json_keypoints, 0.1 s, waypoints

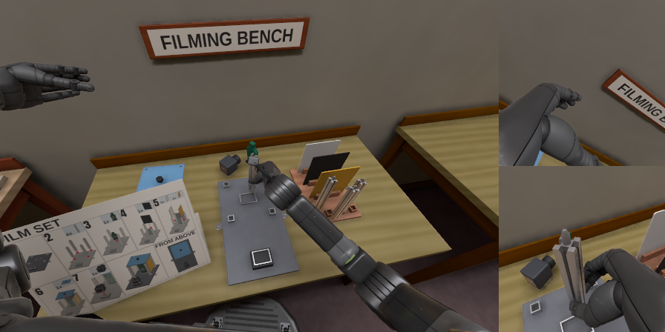R 497 21 141, 28 58 -77, 90 -43 0, 16, tips 15 28 124, 24 58 126, 6 59 126, -9 41 58, -21 40 53. L 455 387 495, 59 -73 -34, -74 -66 12, 96, tips 15 12 123, 21 -106 124, 4 -106 125, -13 -107 122, -28 -104 102. Base. Head 4 49. Camera 70 8 690, 65 4 -76, 7 -100 0
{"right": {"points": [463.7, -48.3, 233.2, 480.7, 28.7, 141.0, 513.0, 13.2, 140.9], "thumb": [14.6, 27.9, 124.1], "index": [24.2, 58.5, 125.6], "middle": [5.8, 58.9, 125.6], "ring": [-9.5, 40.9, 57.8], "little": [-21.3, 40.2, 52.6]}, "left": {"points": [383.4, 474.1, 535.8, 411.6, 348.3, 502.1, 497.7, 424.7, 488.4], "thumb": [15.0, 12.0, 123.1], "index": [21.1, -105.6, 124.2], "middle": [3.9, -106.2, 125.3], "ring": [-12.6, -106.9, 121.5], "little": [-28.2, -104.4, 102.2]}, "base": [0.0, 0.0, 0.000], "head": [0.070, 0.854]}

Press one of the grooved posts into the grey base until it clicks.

{"right": {"points": [461.9, -47.2, 238.9, 486.7, 26.6, 147.0, 505.8, 17.2, 147.1], "thumb": [15.9, 40.6, 120.7], "index": [22.9, 52.4, 123.5], "middle": [6.1, 53.1, 123.0], "ring": [-10.0, 41.3, 56.8], "little": [-21.2, 41.0, 50.9]}, "left": {"points": [382.6, 474.3, 536.0, 411.0, 348.5, 502.3, 497.1, 425.0, 488.7]}, "base": [0.1, -0.6, 0.000]}
